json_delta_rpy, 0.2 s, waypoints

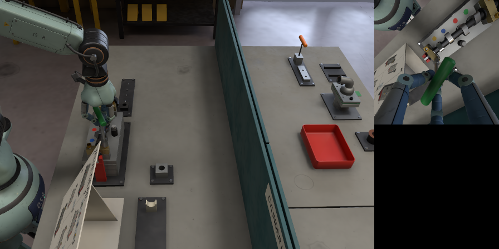R 310 46 251, -6 3 -100, 93 36 -4, 4, tips 0 -12 146, 9 6 146, -6 4 146. Base. Camera 497 -758 977, 6 73 -68, 100 -6 3

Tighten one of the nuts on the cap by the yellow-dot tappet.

{"arm": {"position": {"x": -1.2, "y": -0.5, "z": -3.5}, "rotation": {"roll": 0.0, "pitch": 0.0, "yaw": -29.2}, "grip": 0.00, "thumb": {"thumb_x": 1.0, "thumb_y": 13.8, "thumb_z": -7.4}, "index": {"index_x": -8.8, "index_y": -12.8, "index_z": -6.8}, "middle": {"middle_x": 4.4, "middle_y": -4.6, "middle_z": -2.8}}, "base": {"forward": 0.0, "left": 0.2, "turn_left": 0.0}}
